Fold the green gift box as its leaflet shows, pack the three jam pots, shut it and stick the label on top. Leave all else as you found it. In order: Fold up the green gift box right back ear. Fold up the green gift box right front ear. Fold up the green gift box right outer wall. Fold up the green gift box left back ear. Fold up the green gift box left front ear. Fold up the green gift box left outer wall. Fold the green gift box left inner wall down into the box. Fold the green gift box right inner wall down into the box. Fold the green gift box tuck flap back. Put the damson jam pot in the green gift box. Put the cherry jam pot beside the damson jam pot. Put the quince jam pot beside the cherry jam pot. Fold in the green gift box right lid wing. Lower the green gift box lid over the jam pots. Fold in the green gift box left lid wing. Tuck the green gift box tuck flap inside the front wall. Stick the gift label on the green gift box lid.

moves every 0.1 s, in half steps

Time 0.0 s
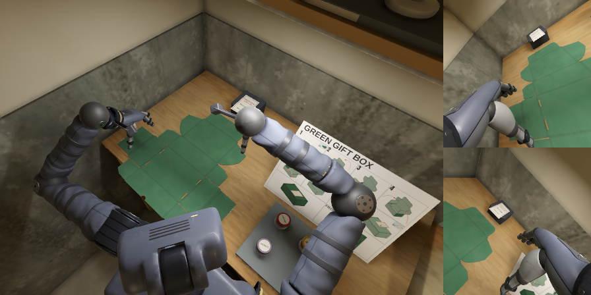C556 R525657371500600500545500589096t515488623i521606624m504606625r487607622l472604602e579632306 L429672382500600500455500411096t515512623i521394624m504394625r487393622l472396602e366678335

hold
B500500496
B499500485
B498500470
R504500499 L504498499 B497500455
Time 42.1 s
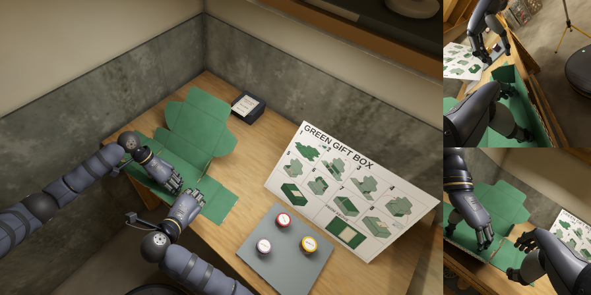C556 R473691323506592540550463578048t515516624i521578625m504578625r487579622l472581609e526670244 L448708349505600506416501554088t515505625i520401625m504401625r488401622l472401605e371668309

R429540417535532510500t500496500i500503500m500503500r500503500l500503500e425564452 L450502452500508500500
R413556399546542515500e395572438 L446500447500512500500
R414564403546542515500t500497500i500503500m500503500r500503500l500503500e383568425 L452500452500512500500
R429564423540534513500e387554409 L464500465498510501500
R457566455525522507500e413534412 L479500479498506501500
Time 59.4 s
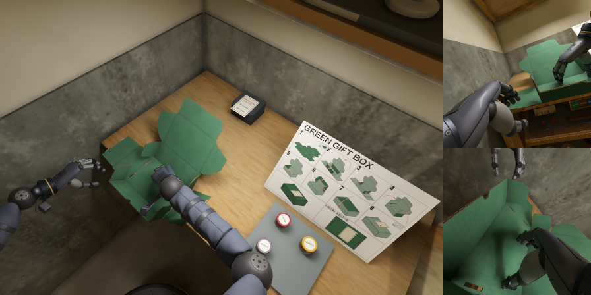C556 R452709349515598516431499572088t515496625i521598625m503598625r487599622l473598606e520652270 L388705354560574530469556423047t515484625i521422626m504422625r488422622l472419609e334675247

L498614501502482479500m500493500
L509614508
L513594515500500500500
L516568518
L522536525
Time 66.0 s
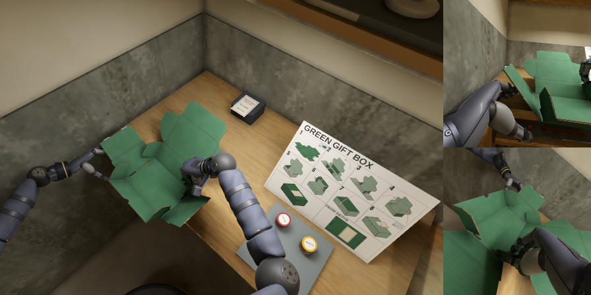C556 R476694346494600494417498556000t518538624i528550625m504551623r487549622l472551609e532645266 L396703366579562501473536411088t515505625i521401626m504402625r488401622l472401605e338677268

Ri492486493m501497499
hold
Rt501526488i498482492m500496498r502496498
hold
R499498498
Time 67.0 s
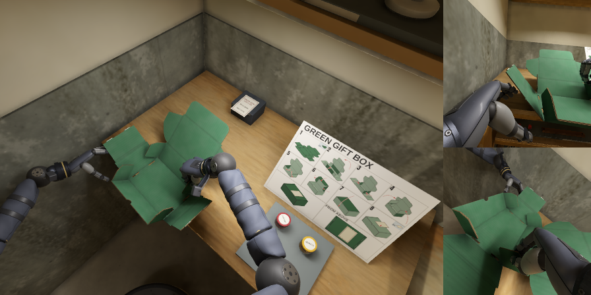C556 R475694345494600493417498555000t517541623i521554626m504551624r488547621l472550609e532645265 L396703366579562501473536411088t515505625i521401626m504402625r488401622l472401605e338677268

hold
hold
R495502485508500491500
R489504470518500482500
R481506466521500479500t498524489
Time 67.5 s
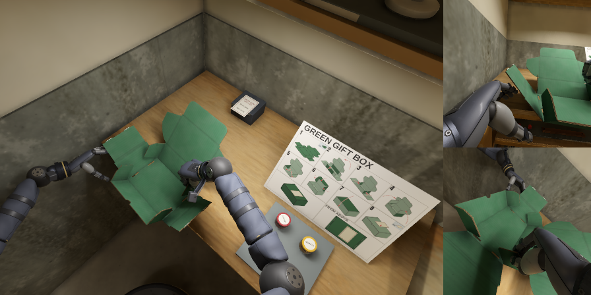C556 R475694343500600500417500556000t517541623i522554626m504551624r488548621l472550609e535645263 L396703366579562501473536411088t515505625i521401626m504402625r488401622l472401605e338677268

R478508469519500482500
R477514473516500485500e510502486
R478520475513500488500
R478526475509500489500
R483530478506500492500 L502500501
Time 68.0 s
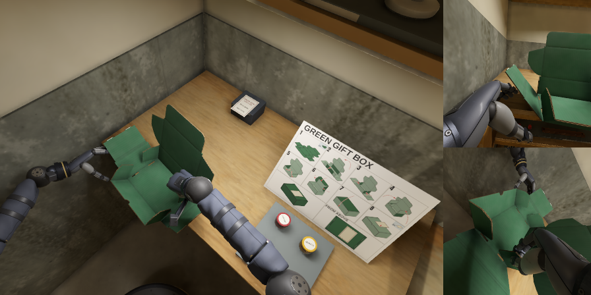C556 R469697336515598516417503556000t517540624i522553626m504551623r488547621l472550609e537647259 L396703366579562501473536411088t515505625i521401626m504402625r488401622l472401605e338677268

R498526494 L508500506
R514520512496502501500t498525488m500497499 L514502512
R533516532490502507500 L523504520e506500521
R544516541483500513500 L528506525
R535522531481500514500 L518504518500500500500
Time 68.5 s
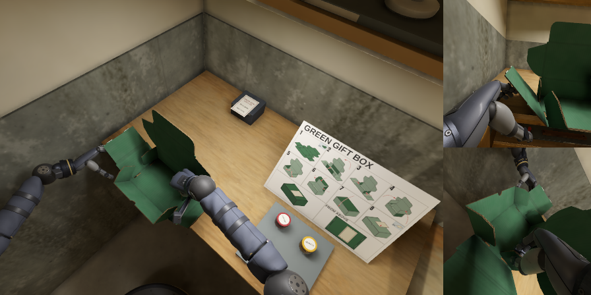C556 R472699340512599512417503556000t517541623i522554626m504551623r488548621l472550609e537646260 L401703369579562501473536411088t515505625i521401626m504402625r488401622l472401605e340677272

R517526516484500515500
R509534503483500513500 L500500500
R509540502483502512500t502526487i498483492m501496498
R509540503486502508500
hold
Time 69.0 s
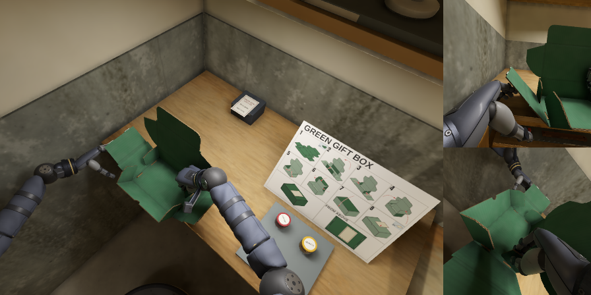C556 R473700342501600504417499556000t517541623i523554626m505551623r488547621l478549609e535647262 L401703369579562501473536411088t515505625i521401626m504402625r488401622l472401605e340677272

R508540500
hold
hold
hold
L503506510
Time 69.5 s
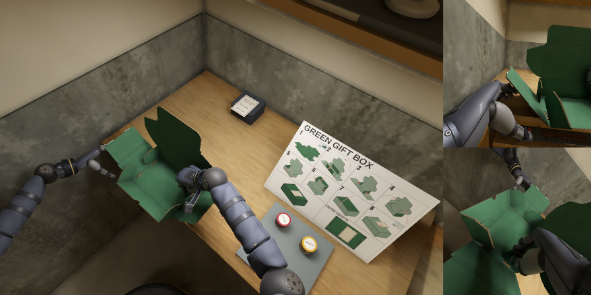C556 R473700342501600505417498556000t517541623i523554626m505550622r488547621l478549609e535647261 L401703370579562501473536411088t515505625i521401626m504402625r488401622l472401605e340677272

L503508511
L503506511
hold
L502504508
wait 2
L497506482498492501500
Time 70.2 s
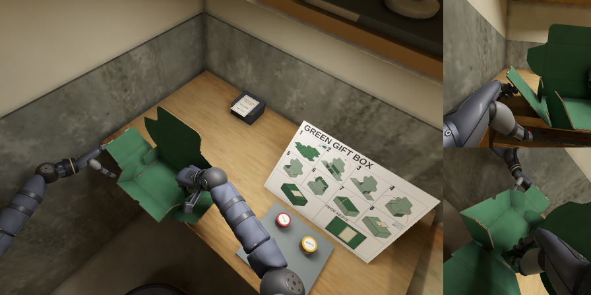C556 R473700342501600505417498556000t517541623i523554626m505550622r488547621l478549609e535647261 L401704370579562501473536411088t515505625i521401626m504402625r488401622l472401605e341677273

L494506460498484501500t500498500i500502500m500501500
L502502460501486498500i500501500
L518496469508492493500t500502500i500498500m500498500r500498500l500498499
L532490474515498489500t500505499i500495500m500496500r500497500
L539480476519502486500t500505499i500495500m500495500r500496500l500497498
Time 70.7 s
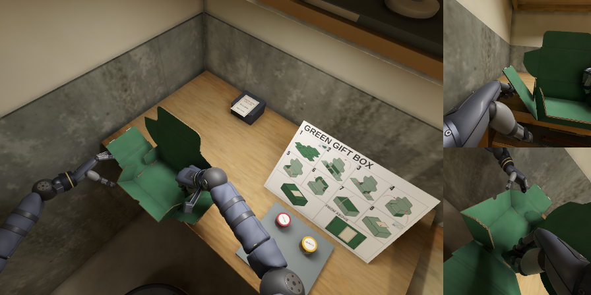C556 R473700342501600505417498556000t518541623i523554626m505550622r488547621l479549609e535647261 L404702360581557513483543411091t515506625i521399626m504400625r488399622l472400605e342680257

L537478478516502485500t500504499r500497500
L530482482515500487500m500498500
L524490491510500493500i500498499
L522494496507500496500
L518496499503498497500i500497499
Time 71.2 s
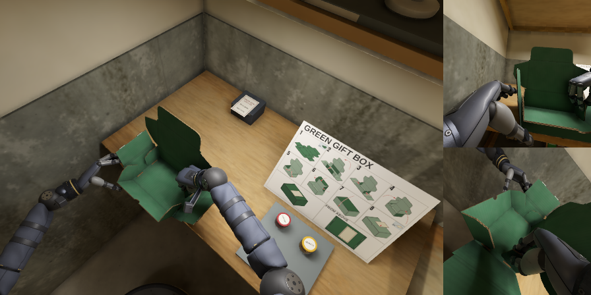C556 R473700342501600505417498556000t518541623i523554626m505550622r488547621l479549609e535647261 L411696354586547519488556418096t515510624i521400626m504397625r487396622l473401605e352685250

L515498502502498499500t500497501i500499499m500502500r500502500l499498499
L512496505502498501500t500493502m500501500
L511496507502498501500t501486503i501503501m500503500r500505500l499501500
L509496508501498504500t501478503i501506501m500505500
L509496508500498506500t501479502i500507502m500506501
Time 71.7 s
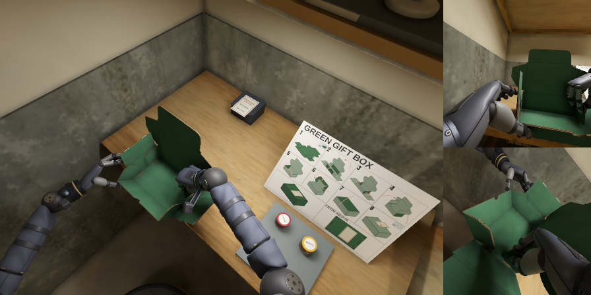C556 R473700342501600505417498556000t518541623i523554626m505550622r488547621l479549609e535647261 L414694354585548522489557419079t515496627i520404627m504400625r488401622l473404607e353685249

L509496508500498506500t501477500i500510502m500506501
L509496508500498506500t501483499
L509496508500498508500t501488498i500508501m500504500r500503500l500498499
L509498510502498508500t500500499i500503500m500502500l500499500e483494505
L511498509502498506500t500490495i501517496m500518498r500509500l500504502
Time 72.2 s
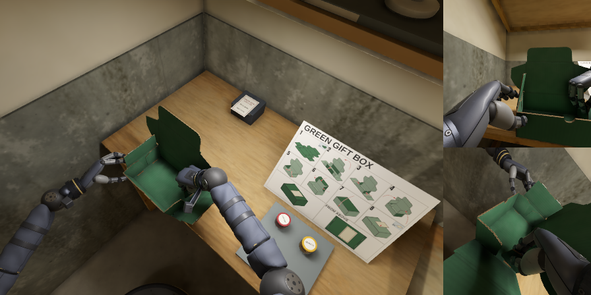C556 R473700342501600505417498556000t518541623i523554626m505550622r488547621l478549609e535647261 L415692355581553525487558419051t516476626i520413629m504407626r488404622l473405607e349683250

L511500507504498505500t500494497i501508499m500513499r500509500l500506502
L512500507506500505500t501498500i500501501m500499500r500501500l500502501
L512500507508502506500t500502502m500489501r500494500l500498499
L515500508510502505500t500504502i500494501m500489501r500492500l500496498
L517500507512502505500t500502501i501497500m500496500r500497500l500498499
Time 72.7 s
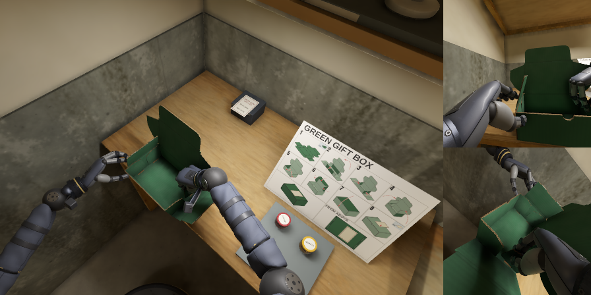C556 R473700342501600505417499556000t518541623i523554626m505550622r488547621l478548609e535647261 L416691356579554529486562423046t515474626i518415629m504411626r488406622l473409608e350684250

L517502507512502507500m500501500r500502500l500499500
L515502508512502507500t500496498i503483496m500508499r500507500l499507501
L514502506512502505500m500511499r500511500l499511501
L512502507509500503500i503488497m500507499r500506500l499503500
Lt501493498i501501500m500497499r500498500l500491498
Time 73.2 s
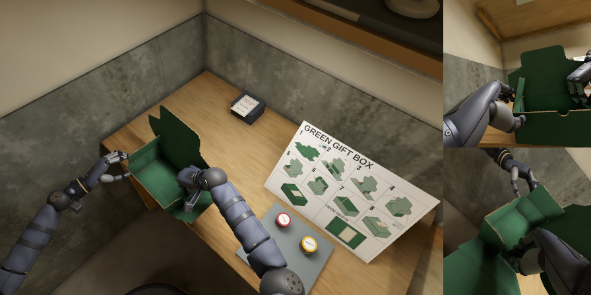C556 R473700342501600505417498556000t518541623i523554626m505550622r488547621l478549609e535647261 L419691357576554535483570431050t514473624i520399626m503417625r488414622l472418610e354685250

Lt501492499i500505502m501495500
Lt502493499i500502501m500497500l500494499
Lm500499500
hold
L505504511500504500500
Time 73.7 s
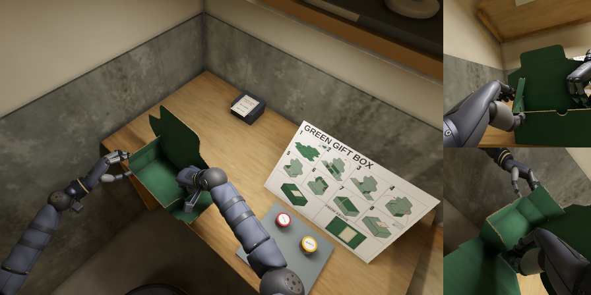C556 R473700342501600505417499556000t518541623i523554626m505550622r488547621l478549609e535647261 L419691357576554536482570431047t515469624i519400626m504413625r488409622l472407608e354686250

L506504521500508500500
L508504527500510500500
L508502527499510502500
L508502520t501498499
L505502511500502500500
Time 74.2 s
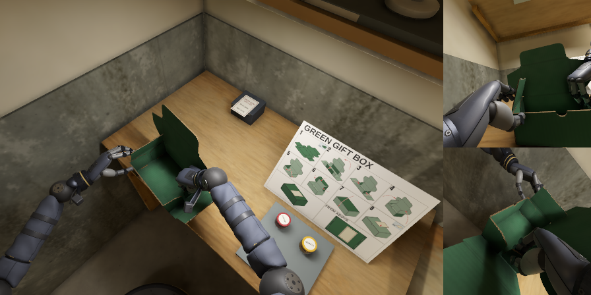C556 R473701342501600504417499556000t518541623i523554626m505550622r488547621l478549609e535647261 L420691361578555530477570432046t515468624i519401626m504413625r488409622l472407608e354685257

hold
hold
R503536497503512489500 L506510505
R498538492516522476500t500521491i497486494m500498500 L506516505
R495538489525522472500t499517493i497488495 L503516503
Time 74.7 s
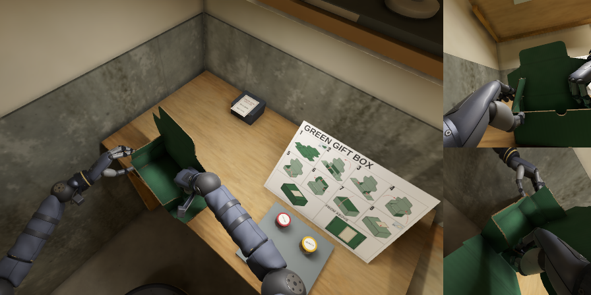C556 R473701342511599512422501562000t518541623i523553626m505551623r487548622l475550609e536647260 L420691361579554531478570432045t516467623i519400626m504413625r488409622l472407608e355686257

R492540488528518468500t499514495i497489496m499499500r500498499 L503516503
R493538490531512465500t500512496i498490497
R495530491531506465500t501511496i499491497m500499500 Li501505501m500499500
R498522492529502466500t502511496i500493497 Li501502500m500501500
R498522492526500469500t503511497
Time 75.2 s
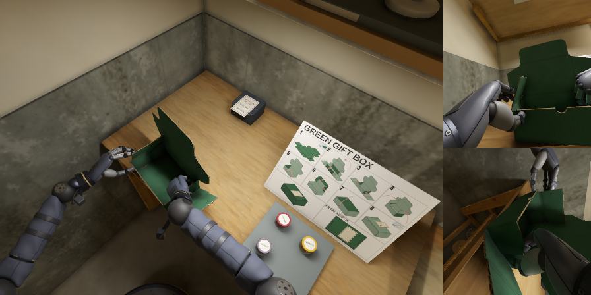C556 R472704341541583539428503569000t513539623i521552626m504552624r486550623l473550609e532656257 L420693362579554531478571433045t517466623i520400626m504412625r488409622l472407608e356686256

R498522494522500475500t504510497i500494498r501496498
R499524496515502481500
R501524498510502484500i500495498r501497499
R501526498507500488500m500499500
R501522498504500493500
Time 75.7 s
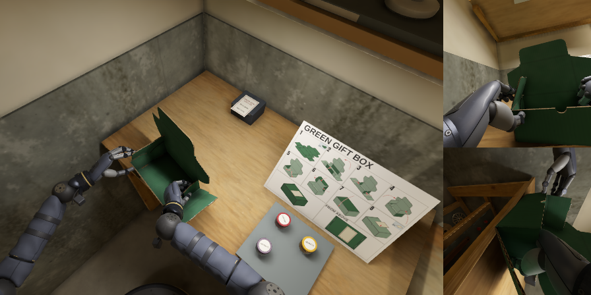C556 R471706341554567551429505570000t513538624i521552625m504552624r486550623l472550609e528661255 L420693362579554531478571433045t517467623i520400626m504413625r488409622l472407608e356686256

Rt505510497
Rt503509497i499494498
hold
Rt503512496i499493497m500499499 L503506503499504502500
R506518498502500493500t504521492i499488495m500496498r501496498 L503504510503510510500
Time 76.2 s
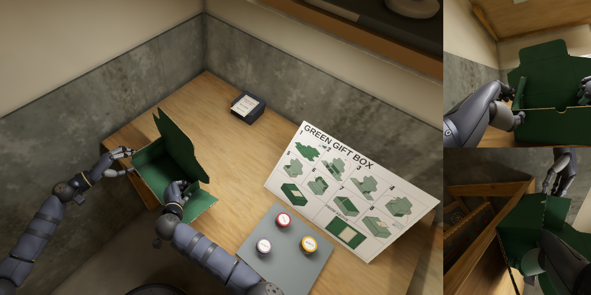C556 R471706340554567551429504570000t513538624i521552625m504552625r487550623l472550609e528661255 L420692362579554530477570433045t517467623i520400626m504413625r488409622l472407608e356686257

R506514498505500488500t506528487i499485493m500495497 L501500518505520517500
R506512500507500483500i499484493m500495497 L500496527507526523500i500499500
R504512501507500483500m500494497r502495498 L500494529510530526500t500501500m500499500r500499500l500499500
R506514500506500486500t504526488i499482492r501496498 L498492528518534532500t500502500i500497499m500498500r500498500l500498499
Rt503526488i499481491e494502502 L499492525528536536500m500499500r500499500l500499500
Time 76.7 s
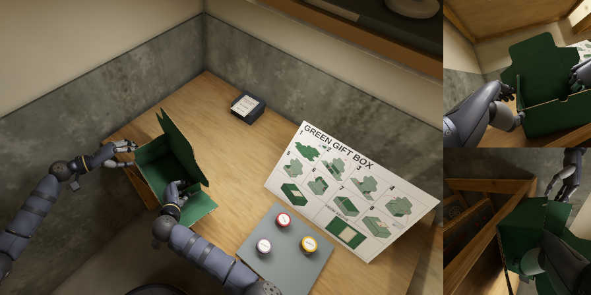C556 R471705341559562553429507570000t515540623i521554626m503551624r488547622l472550609e527661255 L419691367571568518447568449047t516467623i519399626m504413625r488409622l472408608e348681274

R506516500503500491500m501496498r500498499 L504494522538532530500m500502500r500502500l500501500
L510498520544524522500t500499500i501499500m500504500r500506500l499502501
L520502519536514508500t500499500r500508500l500506501
Rt501527487i498480491r500501500 L529504520524506497500t501500500i502497499l500505501
L535504519511498495500t500501500
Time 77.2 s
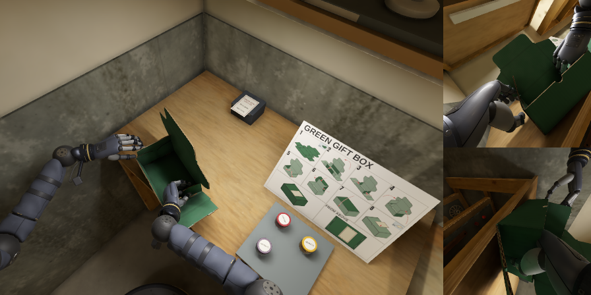C556 R472704341559561552430508571000t516540624i522554626m504550624r488546621l472550609e527661256 L422690373565570529431570484045t516468623i519400626m504416625r488416622l472413609e352679284

Rt500526488r501498499 L534504517501494498500
L522504510i502495499
L511502503i503495498
Lt501499500i503495498
Rt498527487m500498499 L504502499
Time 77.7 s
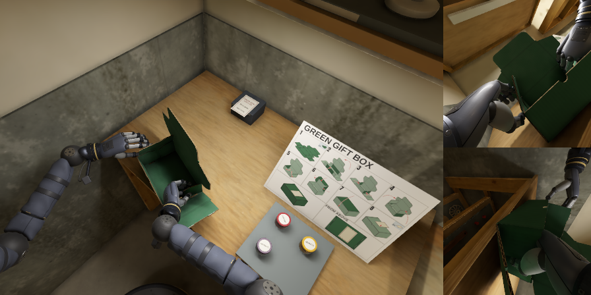C556 R472704341559561552430507571000t517539624i524554626m504550624r488545620l472550609e527661256 L427691376565569531432571483046t516469623i520399625m504416625r488416622l472413609e355679285

Li502500500
R502516499505498490500
R502514499507498488500 Li502502501
R504512499509498487500t497527487 Li502503501
R504512499509498487500 Li501505501
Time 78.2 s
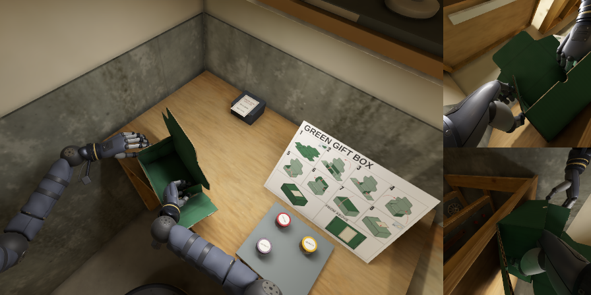C556 R472704341561559553430507571000t517539624i524554626m504550624r488545621l472550609e527661256 L426690375565569531432571483046t516469623i520399625m504416625r488416622l472413609e355679285

Rt496527487i495479490 Li501507502
R504516501505498490500 Li501508502
Lt502499500i501509502
Li501510502
R507516502 L504506499498498501500i501510502
